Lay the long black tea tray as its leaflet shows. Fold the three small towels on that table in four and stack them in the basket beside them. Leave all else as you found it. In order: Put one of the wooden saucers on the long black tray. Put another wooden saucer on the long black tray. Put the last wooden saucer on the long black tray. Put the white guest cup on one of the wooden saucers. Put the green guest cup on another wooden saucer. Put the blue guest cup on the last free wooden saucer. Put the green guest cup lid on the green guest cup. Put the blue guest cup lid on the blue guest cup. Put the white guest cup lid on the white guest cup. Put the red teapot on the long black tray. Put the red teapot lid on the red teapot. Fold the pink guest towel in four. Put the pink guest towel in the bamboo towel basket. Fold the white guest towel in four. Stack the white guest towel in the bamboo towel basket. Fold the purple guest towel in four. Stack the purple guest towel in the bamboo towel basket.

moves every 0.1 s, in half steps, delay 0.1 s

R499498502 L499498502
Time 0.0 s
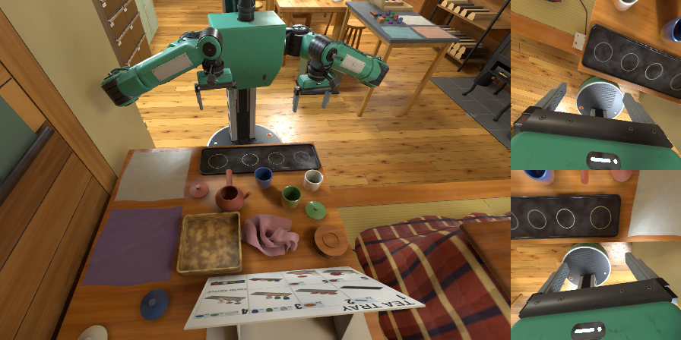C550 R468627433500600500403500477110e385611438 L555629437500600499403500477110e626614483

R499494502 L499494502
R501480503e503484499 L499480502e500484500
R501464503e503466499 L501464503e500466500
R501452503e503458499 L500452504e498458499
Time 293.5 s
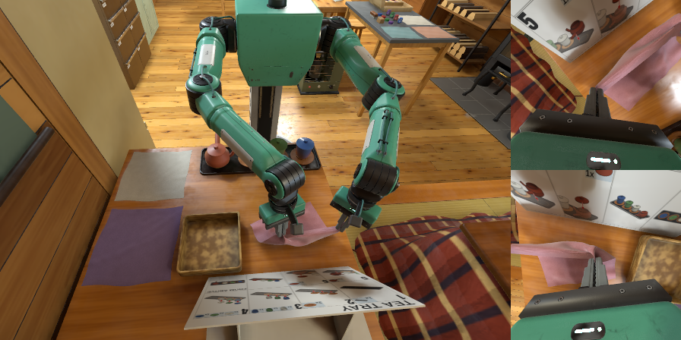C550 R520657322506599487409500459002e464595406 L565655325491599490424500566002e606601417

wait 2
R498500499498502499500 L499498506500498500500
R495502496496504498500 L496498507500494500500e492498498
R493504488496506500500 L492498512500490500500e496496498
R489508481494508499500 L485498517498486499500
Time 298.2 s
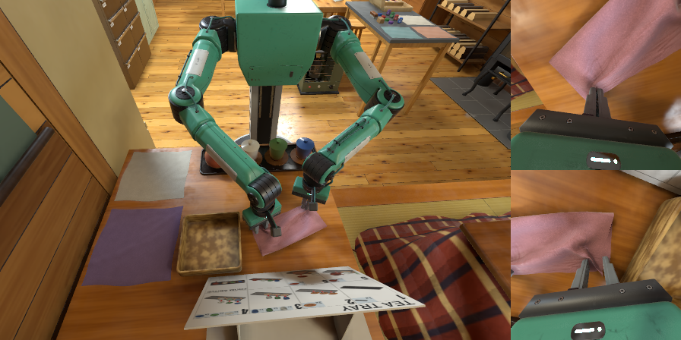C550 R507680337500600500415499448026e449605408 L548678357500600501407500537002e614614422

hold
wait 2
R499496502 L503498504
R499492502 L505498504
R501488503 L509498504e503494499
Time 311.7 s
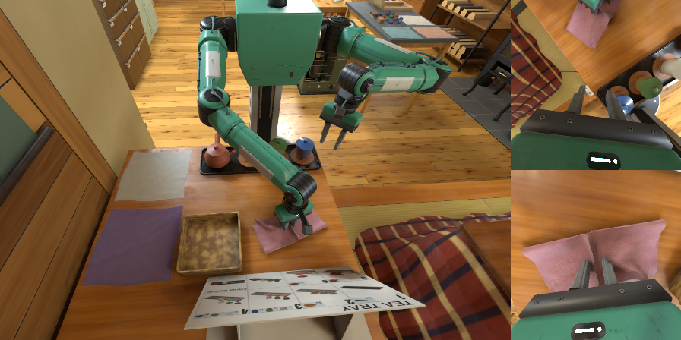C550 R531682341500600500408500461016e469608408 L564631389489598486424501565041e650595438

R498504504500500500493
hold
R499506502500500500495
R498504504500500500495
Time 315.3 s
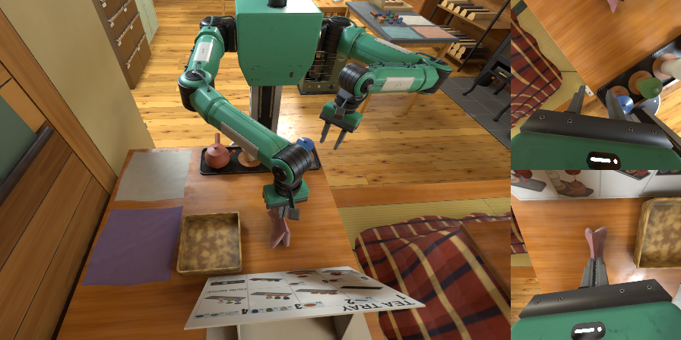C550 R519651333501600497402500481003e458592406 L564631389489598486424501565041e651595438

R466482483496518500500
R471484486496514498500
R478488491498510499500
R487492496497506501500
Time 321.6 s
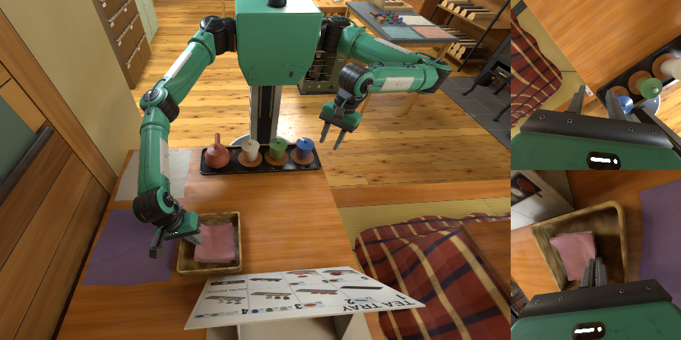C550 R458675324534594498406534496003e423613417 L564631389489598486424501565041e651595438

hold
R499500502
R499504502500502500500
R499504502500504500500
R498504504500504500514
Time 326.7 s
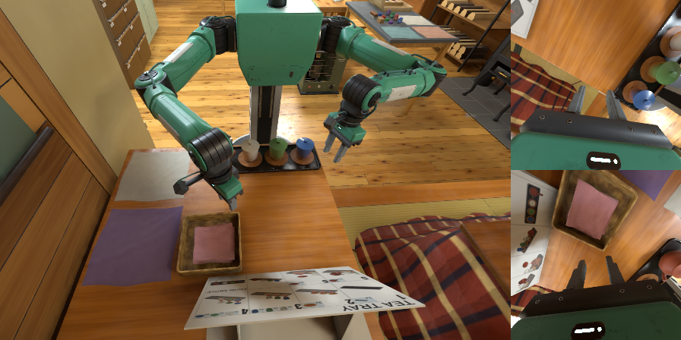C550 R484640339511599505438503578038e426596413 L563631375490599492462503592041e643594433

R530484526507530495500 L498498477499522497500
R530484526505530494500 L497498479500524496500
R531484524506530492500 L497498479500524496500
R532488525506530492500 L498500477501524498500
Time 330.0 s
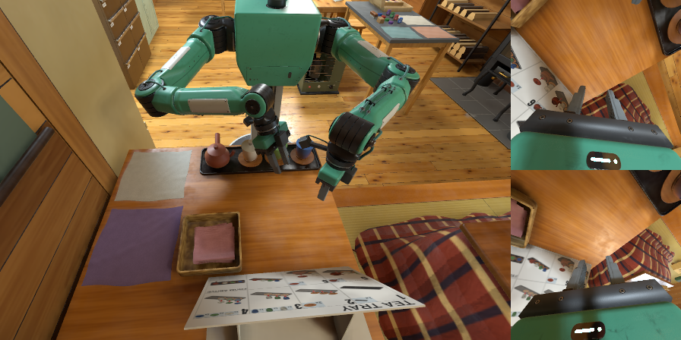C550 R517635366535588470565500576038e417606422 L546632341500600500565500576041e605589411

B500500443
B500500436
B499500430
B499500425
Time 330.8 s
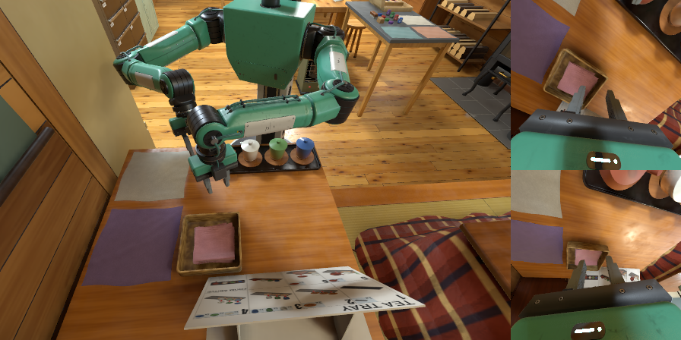C550 R450635383520588457591500542038e383607476 L465632349500600500591500541041e549589388

B500500425
B499500429
B499500435
B500500441
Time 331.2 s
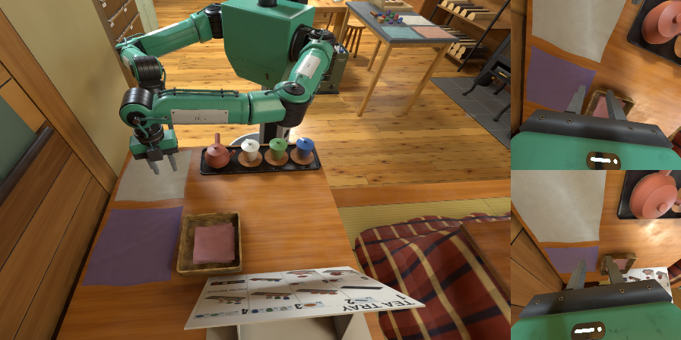C550 R420635402510588454598500521038e375607508 L428632366500600500598500521041e518589386

B500500450
B500500458
B500500468
B500500479
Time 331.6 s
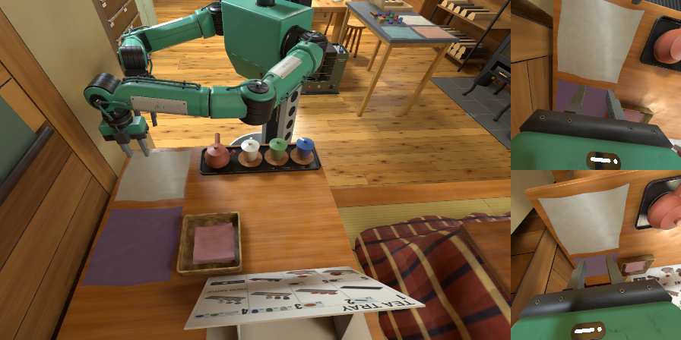C550 R405635417504588453600500508038e374607527 L407632380500600500600500508041e499589387

B500500489
hold
hold
hold
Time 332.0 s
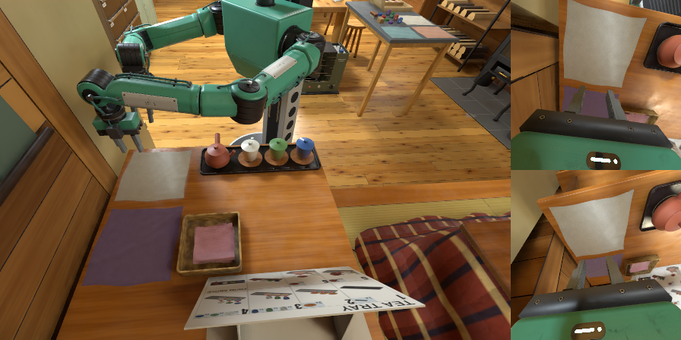C550 R403635419503588453600500506038e374607530 L405632382500600500600500506041e497589388

hold
R502500501 L502500501
R502508501 L502508501
R503520499 L503520499
R503538499 L504540497
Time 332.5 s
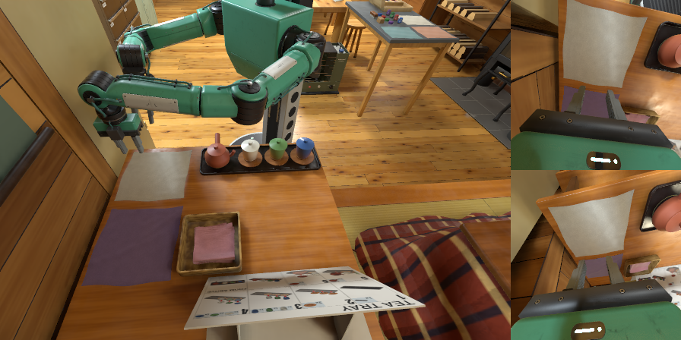C550 R403637419503588453600500506038e374608530 L405635381500600500600500506041e497590388

R504554497500502500500 L504556495500502500500
R504564495 L504564495
R504566495 L503568495
R504566497499502502500 L503568495
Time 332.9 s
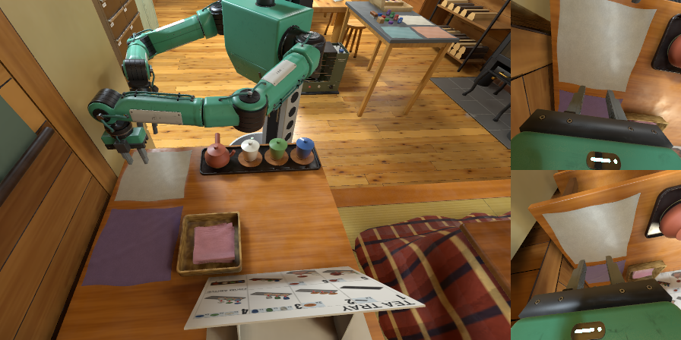C550 R403650418503588453600500505038e375614531 L405648380501600500600499505041e498598387

R502566496 L504568497499502502500e496532505
R502560496500502500500 L504562497e497528505
R503554499 L504554497e492528507
R503542499 L503544499e494524508
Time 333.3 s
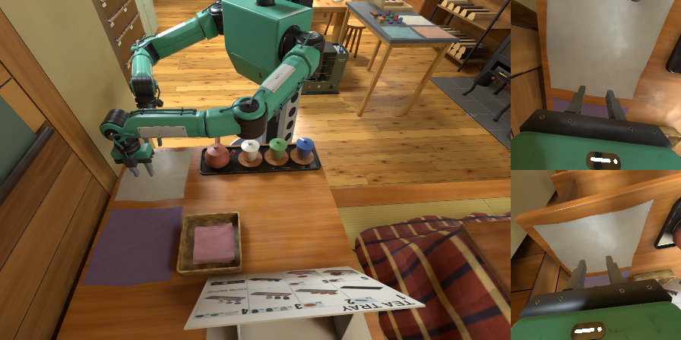C550 R404664417502588453600500504038e377621531 L405663379500600500600500504041e498604388

R502532501 L502534501
R502526501 L502528501
R502528501 L502528501
R502528501 L502528501
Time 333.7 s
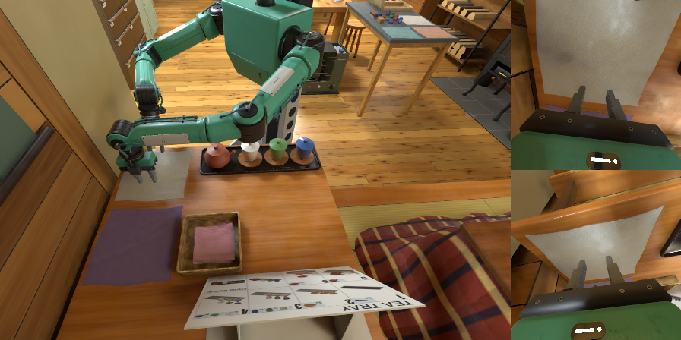C550 R404671417502588453600500504038e378624531 L405670379500600500600500504041e498608389

R502526501 L504528502
R502524501 L504524502
R502520501 L502520501
R502514501 L502514501
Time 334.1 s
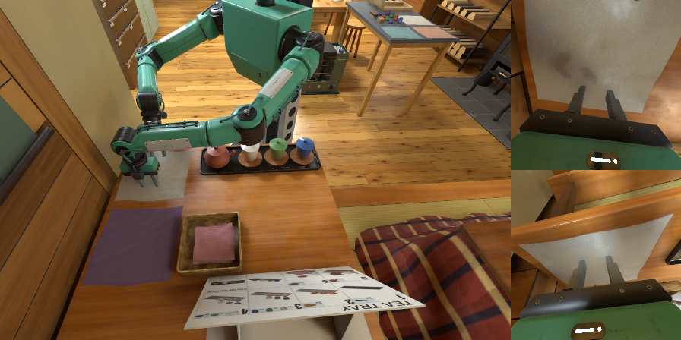C550 R404677417502588453600500504038e379627532 L406676379500600500600500504041e498611390

R500508500 L502508501
hold
hold
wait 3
R501498503
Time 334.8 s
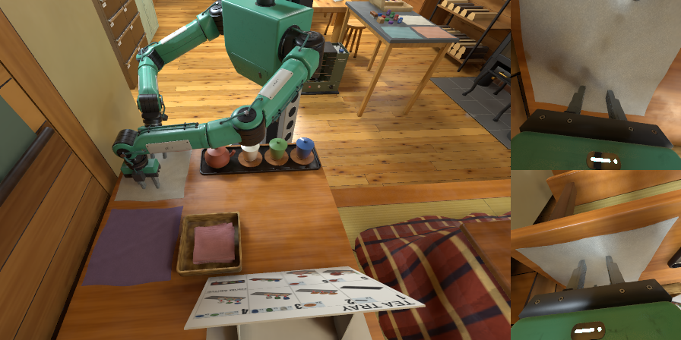C550 R404678417502588453600500504038e379628532 L406677379500600500600500504041e498612390

hold
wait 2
L501500503
R502502501 L501502503
R502506501 L502504501
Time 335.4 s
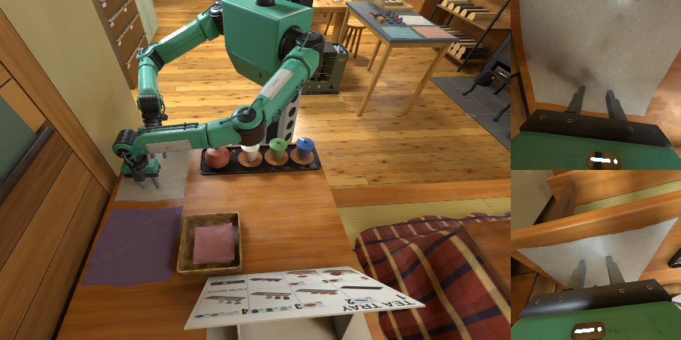C550 R404678417502588453600500504038e379628532 L405678379500600500600500504041e497612390

R502506501 L502504501
R502504501 L502504501
R501504503 L502504501
R501506503 L501504503
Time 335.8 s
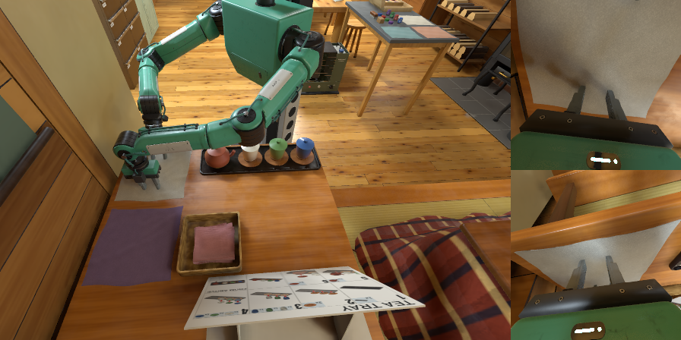C550 R404680417502588453600500504038e380628532 L406679379500600500600500504041e497613390

R502506501 L501504503
R502504501 L502504501
R502506501 L502504501
L502506501
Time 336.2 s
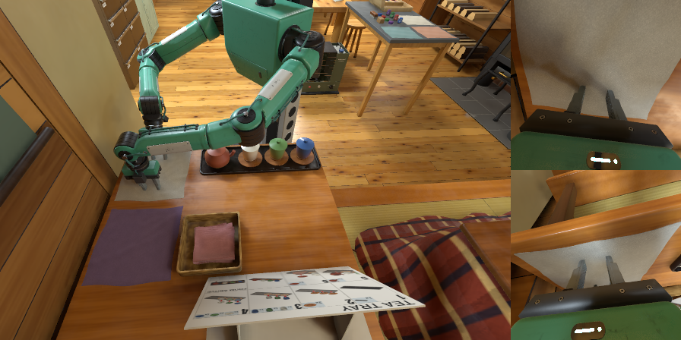C550 R404680417502588453600500504038e380629532 L405680379500600500600500504041e497613391

hold
R502506501500500500494 L502506501501500498491
hold
hold
hold
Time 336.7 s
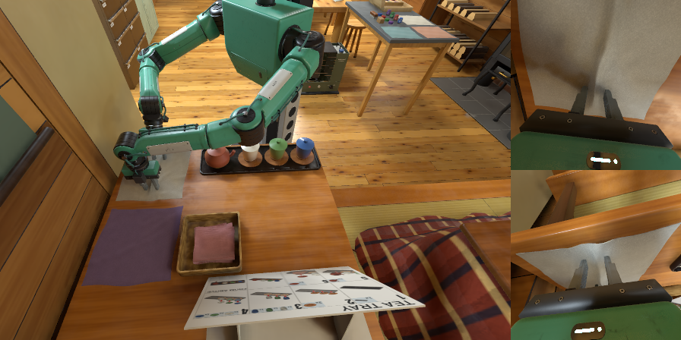C550 R404680417502588453600500504032e380629532 L405680379500600500600500504032e497613391

L504504502
hold
hold
L504506502
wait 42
R500506500500500500490 L504504502500502500492
L504506502
hold
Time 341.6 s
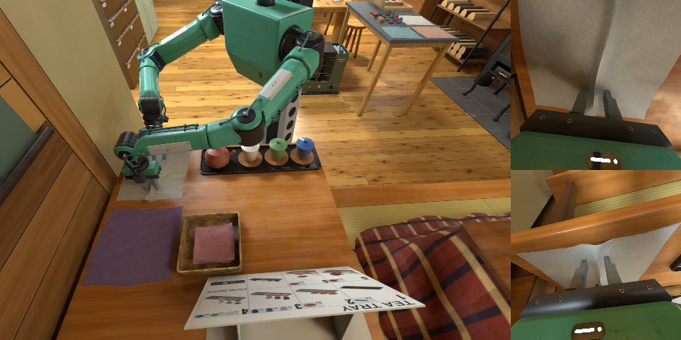C550 R404680417502588452600500504023e380629532 L405680379499600500600501504024e497613391

hold
R502506501503500499493 L503506499501500498492
hold
hold
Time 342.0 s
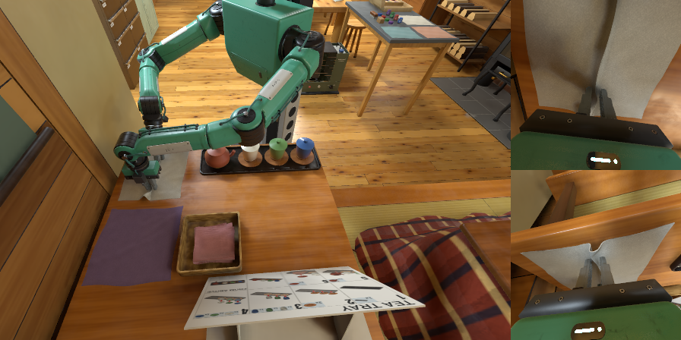C550 R404680417502588453600500504016e380629532 L405680379500600500600500504016e497613391

hold
R501506503500500500493 L504504502500500500493
hold
L504506502
hold
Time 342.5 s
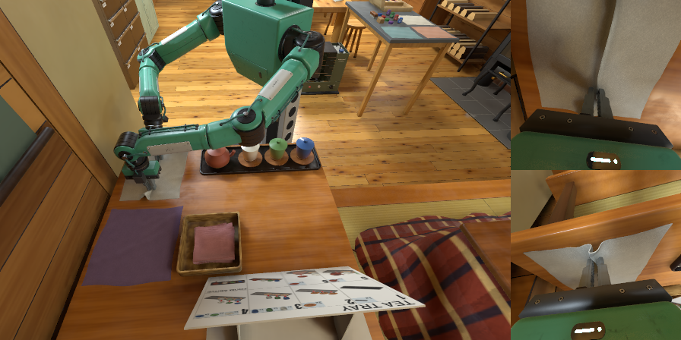C550 R404680417502588452600500504008e380629532 L405680379500600500600500504008e497613391

R502506501502500501495 L503506499500500500495
hold
L504506500
hold
hold
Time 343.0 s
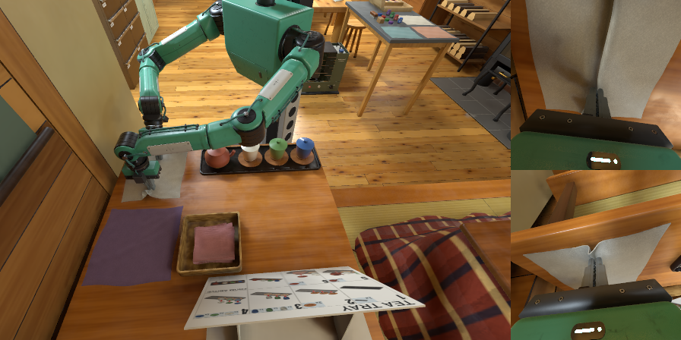C550 R404680417502588453600501504002e380629532 L405680379499600500600501504002e497613391

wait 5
R501502503501502498500 L504502502499500497500
R501496503 L502496501
R502486501 L502484501
R502472501501500503500 L502472501
R499460502 L500462500501498503500
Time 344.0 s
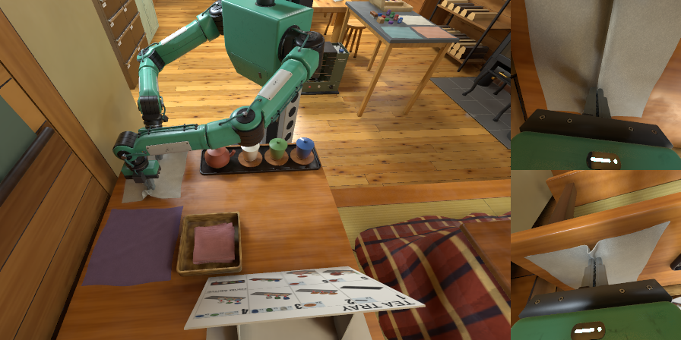C550 R404679417502588453600500503002e379628532 L405678379501600500600499504002e497612390

R497456501500500504500 L497458501500498504500
R496458500500500504500 L497458501499500506500
R495460502499500506500 L496458500499500506500
R493458501501500507500 L494458499501500507500
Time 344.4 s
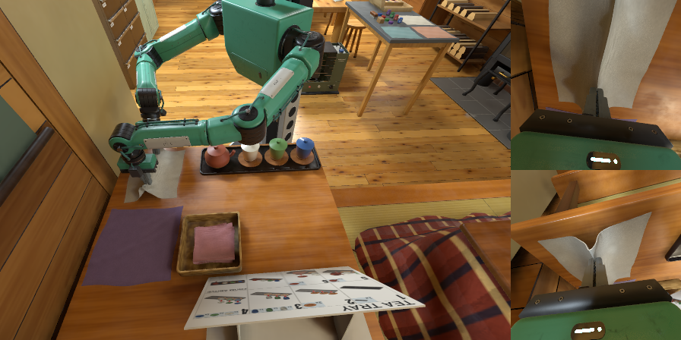C550 R403670417499588453600503503002e378623531 L405669379497600499600503504002e499608388

R490460502500500509500 L490458502501500507500
R487460500500500509500 L488462501500500509500
R484462501499500511500 L485462499499500511500
R480464499499500511500 L480464499498500513500
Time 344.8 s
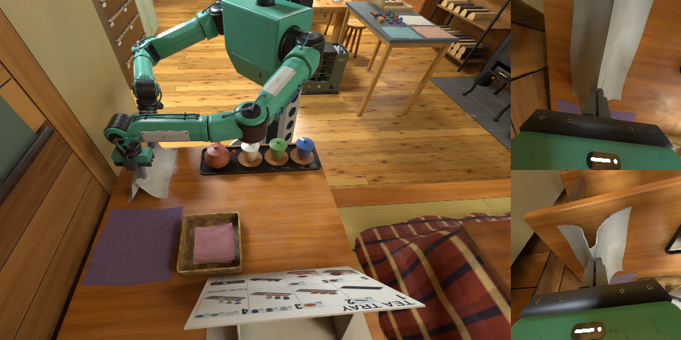C550 R400661417493588453599510503002e376618530 L402661379491600500599509504002e500606387

R476466499500500513500 L476466499500500513500
R471470499499500515500 L471470499499500515500e492488503
R470472501499500515500 L470474498499500515500
R470476501500500513500 L471476499499500515500
